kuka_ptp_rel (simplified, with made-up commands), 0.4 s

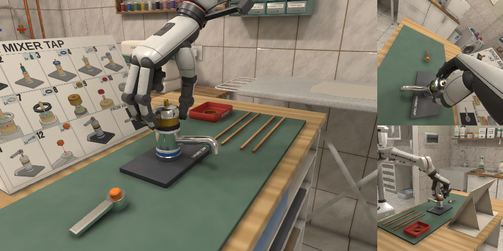R joints -23 23 79 15 72 -90, 601 359 119, 1 -1 -100, 17 98 -1, 53, tips 21 29 176, 34 104 178, 8 104 178, -14 57 94, -30 55 85. Torso joints 367. Camera 181 697 296, 68 -65 -35, -69 -72 -2

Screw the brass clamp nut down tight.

PTP_REL {A1 0.66, A2 14.49, A3 -22.05, A4 -12.12, A5 33.11, A6 -36.05}
GRIP(53.2)
